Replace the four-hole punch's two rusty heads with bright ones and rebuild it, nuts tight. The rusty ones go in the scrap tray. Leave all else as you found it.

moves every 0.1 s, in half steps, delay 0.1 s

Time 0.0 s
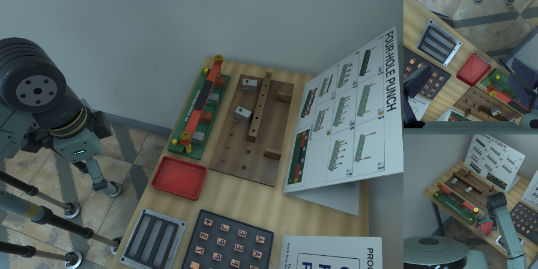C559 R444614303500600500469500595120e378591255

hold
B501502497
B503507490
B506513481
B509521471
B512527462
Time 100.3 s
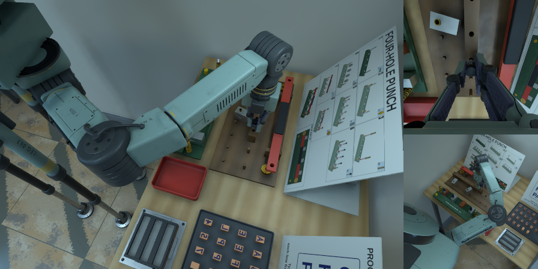C559 R529651349500600500595500468013e454599300

R500512500
hold
hold
hold
R500506500
R500512500
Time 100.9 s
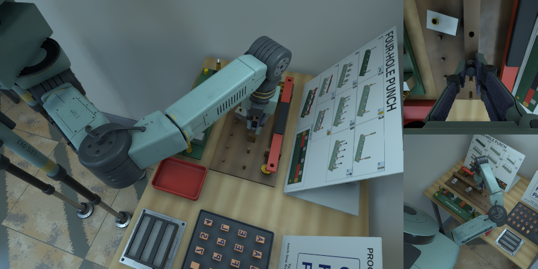C559 R529654349500600500595500468013e454600299

R500510500
R500504500
hold
hold
R500500500500500500516
hold
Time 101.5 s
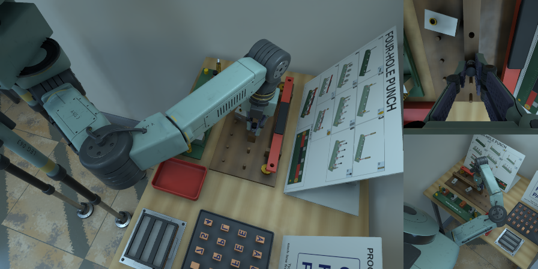C559 R529655349500600500595500468014e454601299

hold
hold
hold
hold
R500494500
R496464502
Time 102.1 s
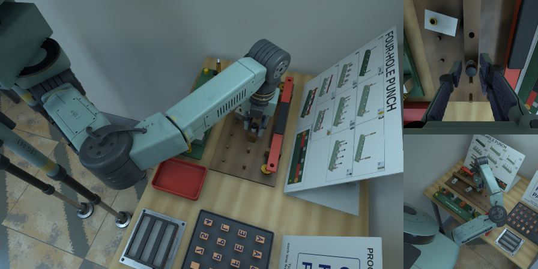C559 R529655349500600500595500468030e454601299

R489438507500500500531
R457444520
R424470534
R406490544e463494472
R401498548e466494476
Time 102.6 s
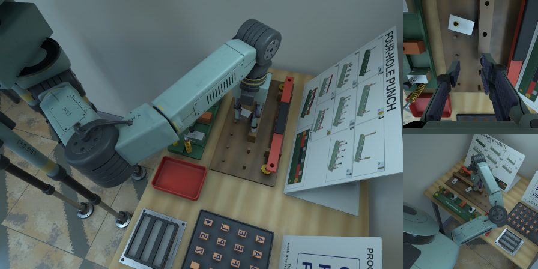C559 R520645353500600500595500468040e450595297

R401502548e468492480
R406500544
R420500537
R439502530
R465502518
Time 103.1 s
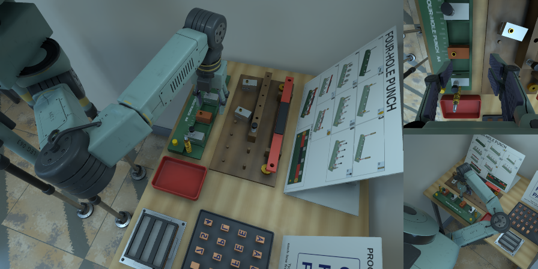C559 R494644365501600499595499468061e441592292

hold
hold
hold
R500524500
R500548500
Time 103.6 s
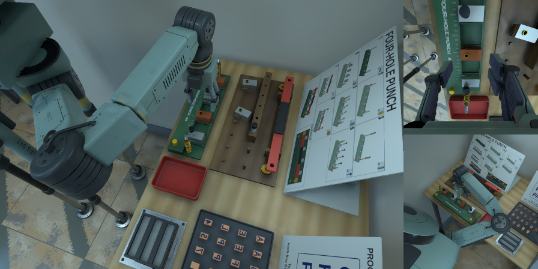C559 R491644366500600500595500468061e441592292

R500558500
R500552500
R500546500
R500542500
R500526500
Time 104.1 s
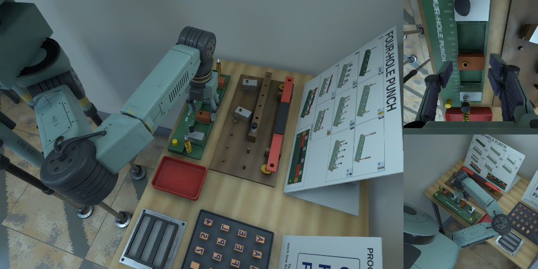C559 R491659366499600500595500468061e442599291

hold
hold
hold
R500500500500500500469
hold
hold
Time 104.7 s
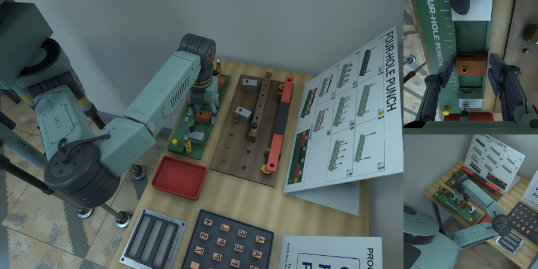C559 R491661366500600500595500468060e442600290

hold
hold
hold
hold
hold
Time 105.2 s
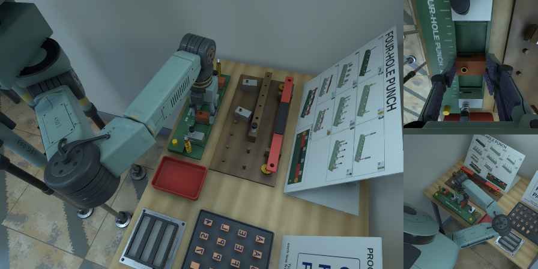C559 R491661366500600500595500468047e442600290

R500490500
R500470500
R500444500
R500418500
R497406493
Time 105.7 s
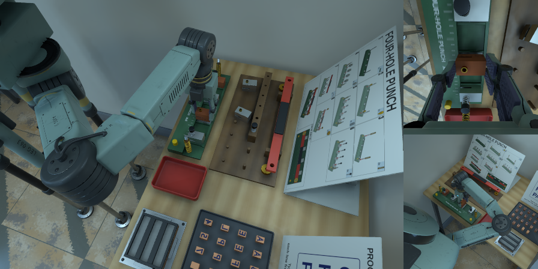C559 R491655366500600500595500468047e442597291

R493406481
R485426457
R472458428
R465484406
R464496404
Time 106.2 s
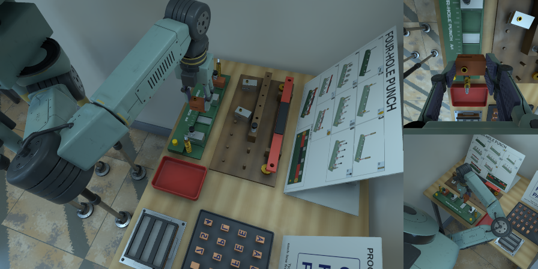C559 R488635357500600500595500468047e432590288

R462500403e407512464
R462500403e398498473
R462502403e407506479
R462508403e404500487
R471528422e419496494
